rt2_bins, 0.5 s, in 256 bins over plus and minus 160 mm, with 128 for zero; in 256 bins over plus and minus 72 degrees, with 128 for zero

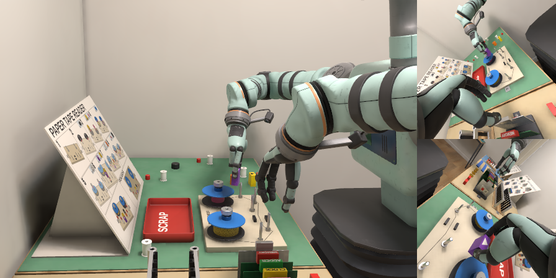R 372 -142 116, 1 0 -100, 31 95 0, 14, tips 13 21 104, 12 58 105, 5 38 53. L 352 171 172, 0 0 -100, -35 94 0, 33, tips 13 -17 104, 18 -62 105, 3 -62 105. Base. Camera 530 802 438, -9 -97 -25, -100 8 3

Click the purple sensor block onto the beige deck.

0 79 172 94 127 127 155 253 128 128 128 128 128 128 128 128 128 128 128 128 128 128 128 151 128 128 128 128 128 128 128 128 128 128 128 128
